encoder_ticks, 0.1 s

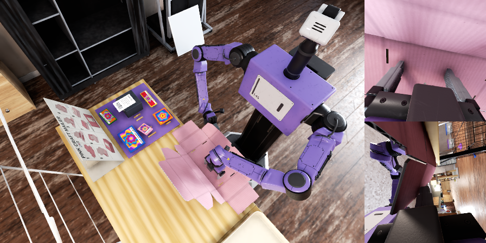R joints 11 63 99 103 37 -64 -64, 270 -108 824, 31 94 15, 0 16 -99, 0. L joints 86 21 66 96 -76 -76 100, 438 34 817, 0 0 -100, 0 -100 0, 93. Torso joints 788. Base. Camera 820 219 2000, -32 -38 -87, -79 61 2
2171,2769,3175,3221,2469,1319,1321,0,3025,2282,2794,3144,1185,1178,3183,93,788,0,0,2048

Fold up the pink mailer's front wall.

2217,2920,3197,3449,2430,1672,1161,0,3013,2279,2788,3134,1169,1188,3177,94,787,0,0,2048
